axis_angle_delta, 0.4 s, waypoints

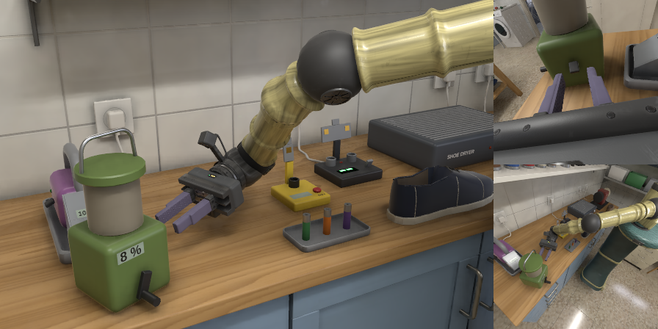R 556 -390 73, 90 36 -24, 37 -93 -1, 34. Camera 782 347 460, -42 -84 -36, -89 45 -1

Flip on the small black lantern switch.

position: 2.9 1.4 -0.8; rotation: 0.20 0.28 0.94 0.1; gripper: 2.8
